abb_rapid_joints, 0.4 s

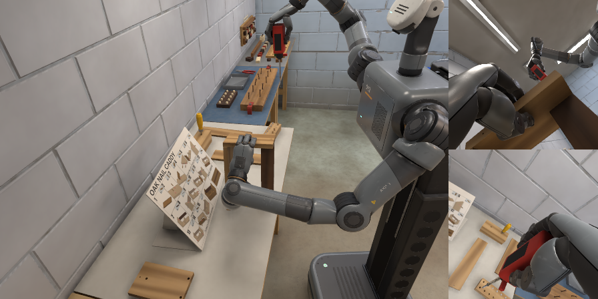R joints 105 118 -59 112 -80 99 -140, 391 -336 564, 0 0 -100, 94 -34 0, 35, tips 17 22 123, 26 74 124, 6 74 125, -15 70 121. L joints 33 13 -7 72 136 -89 -82, 526 -25 293, -25 -96 -15, 11 13 -99, 9, tips 17 -34 123, 25 -60 125, 6 -59 124, -13 -57 121. Torso joints 759. Base. Camera 561 871 892, 6 -82 -57, -100 -2 -8
T_ROB_R: MoveAbsJ [105.1,117.7,-59.4,112.5,-80.2,98.7,-140.0], vmax, fine, tool0;
T_ROB_R: g_MoveTo 35.0;
T_ROB_R: Set_thumb [16.8,22.3,123.3];
T_ROB_R: Set_index [26.0,74.1,124.3];
T_ROB_R: Set_middle [5.6,73.5,124.6];
T_ROB_R: Set_ring [-14.7,70.2,120.7];
T_ROB_L: MoveAbsJ [33.0,12.5,-6.6,71.6,135.5,-89.0,-81.8], vmax, fine, tool0;
T_ROB_L: g_MoveTo 8.9;
T_ROB_L: Set_thumb [17.3,-34.0,122.8];
T_ROB_L: Set_index [24.7,-60.1,125.0];
T_ROB_L: Set_middle [5.6,-58.7,124.2];
T_ROB_L: Set_ring [-13.5,-57.2,120.7];
Set_torso [759.1];
Set_base [0.0,0.0,0.0];

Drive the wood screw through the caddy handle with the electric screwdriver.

T_ROB_R: MoveAbsJ [105.1,117.5,-59.4,112.1,-80.3,98.8,-140.1], vmax, fine, tool0;
T_ROB_R: g_MoveTo 20.2;
T_ROB_R: Set_thumb [23.6,72.3,98.3];
T_ROB_R: Set_index [26.0,54.2,119.3];
T_ROB_R: Set_middle [5.6,47.6,112.7];
T_ROB_R: Set_ring [-16.7,65.1,119.6];
T_ROB_L: MoveAbsJ [34.4,11.2,-1.0,60.4,140.3,-97.8,-84.2], vmax, fine, tool0;
T_ROB_L: g_MoveTo 0.0;
T_ROB_L: Set_thumb [24.3,-80.0,93.8];
T_ROB_L: Set_index [22.1,-29.2,108.6];
T_ROB_L: Set_middle [5.6,-43.7,116.4];
T_ROB_L: Set_ring [-13.5,-51.3,118.7];
